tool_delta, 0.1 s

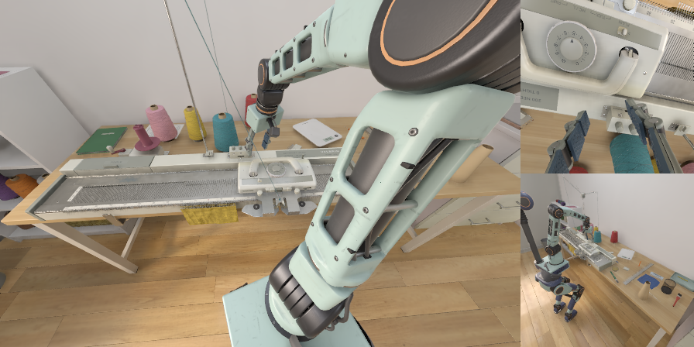R -11 407 528, -16 96 23, -83 0 -56, 61. Base. Camera 526, 0 72 69, 100 0 0

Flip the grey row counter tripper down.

R531460491504517516467
